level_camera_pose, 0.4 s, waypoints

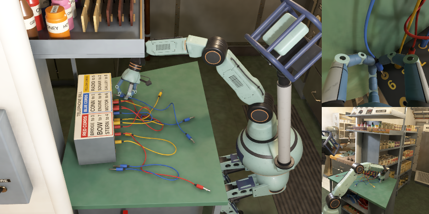R -160 1094 1335, -33 84 -42, -64 -53 -55, 7, tips 0 -9 130, 11 10 132, -10 -2 129. Base. Camera 1112, 1 65 76, 100 -2 0
R460774584467584458436447445007t500500500i500500500m500500500 B500500500

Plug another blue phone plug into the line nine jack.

R461774584467584458435447445000t500506497i488489491m511501494
